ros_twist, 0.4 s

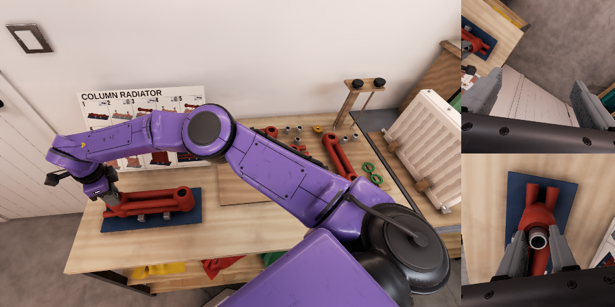R 551 91 116, 0 0 -100, 99 -12 0, 31. L 469 372 460, 0 0 -100, 0 100 0, 94. Base. Head -33 52. Camera 114 -42 695, 52 -34 -78, -54 -84 0

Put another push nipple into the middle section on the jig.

right_twist: {linear: {x: 0.000, y: 0.000, z: 0.000}, angular: {x: 0.00, y: 0.00, z: 0.00}}
right_gripper: {position: 0.040}
left_twist: {linear: {x: 0.000, y: 0.000, z: 0.000}, angular: {x: 0.00, y: 0.00, z: 0.00}}
left_gripper: {position: 0.094}
cmd_vel: {linear: {x: 0.000, y: 0.000}, angular: {z: 0.000}}
head: {pan: 0.00, tilt: 0.00}
